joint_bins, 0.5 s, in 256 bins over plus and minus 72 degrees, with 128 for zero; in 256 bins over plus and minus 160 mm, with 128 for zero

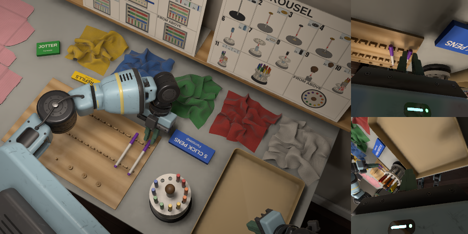R joints 121 31 -79 63 -66 89 -142, 625 -159 170, -10 51 -86, -11 -86 -50, 0. L joints 119 27 -100 50 117 -102 47, 577 246 43, -47 -18 -86, 39 -92 -2, 14. Torso joints 355. Base. Camera 380 -150 1163, 25 33 -91, 80 -60 0

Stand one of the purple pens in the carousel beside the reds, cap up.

128 128 128 128 128 128 128 1 126 127 128 127 127 130 127 32 128 128 128 128
